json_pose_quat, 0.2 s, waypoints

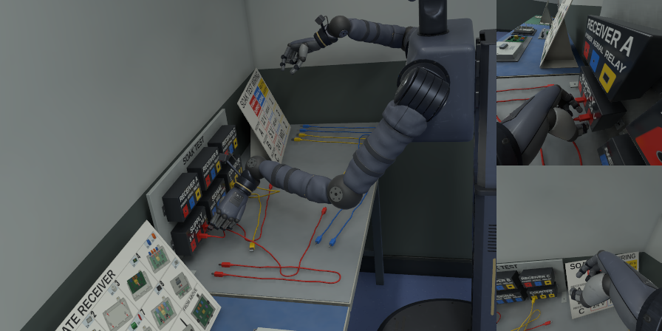R 535 -277 384, 41 52 -75, 89 -40 21, 13, tips 15 27 124, 15 66 126, 6 44 74, -10 40 66, -21 39 60. L 688 224 65, 67 4 -74, 9 -100 3, 11, tips 15 -28 124, 16 -65 125, 6 -43 72, -10 -41 64, -22 -39 58. Base. Camera -4 1568 953, 34 -84 -43, -94 -30 -15
{"right": {"position": [0.535, -0.277, 0.384], "rotation": [0.101, -0.764, -0.540, -0.339], "gripper": 0.013, "thumb": [0.015, 0.027, 0.124], "index": [0.015, 0.066, 0.126], "middle": [0.006, 0.044, 0.074], "ring": [-0.010, 0.040, 0.066], "little": [-0.021, 0.039, 0.060]}, "left": {"position": [0.688, 0.224, 0.065], "rotation": [0.003, -0.932, -0.046, -0.358], "gripper": 0.011, "thumb": [0.015, -0.028, 0.124], "index": [0.016, -0.065, 0.125], "middle": [0.006, -0.043, 0.072], "ring": [-0.010, -0.041, 0.064], "little": [-0.022, -0.039, 0.058]}, "base": [0.000, 0.000, 0.000]}

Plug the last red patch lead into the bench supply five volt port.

{"right": {"position": [0.535, -0.277, 0.385], "thumb": [0.016, 0.027, 0.125], "index": [0.014, 0.067, 0.126], "ring": [-0.010, 0.040, 0.065], "little": [-0.021, 0.039, 0.059]}, "left": {"position": [0.673, 0.227, 0.090], "rotation": [0.003, -0.932, -0.045, -0.359], "thumb": [0.015, -0.028, 0.125], "index": [0.015, -0.065, 0.125], "middle": [0.006, -0.043, 0.074], "ring": [-0.010, -0.041, 0.066], "little": [-0.022, -0.039, 0.060]}, "base": [0.000, 0.000, -0.001]}
